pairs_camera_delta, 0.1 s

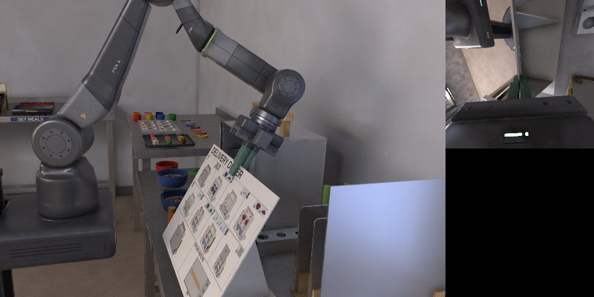R 31 54 909, -49 87 7, 82 44 38, 3. Base. Camera 1306, 3 -97 -24

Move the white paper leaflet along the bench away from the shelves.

position x=+10 y=+6 z=-27 rotation rx=-0.2 ry=-1.6 rz=-0.1 grip=-3 | base forward=+0 left=+0 turn_left=+0.0
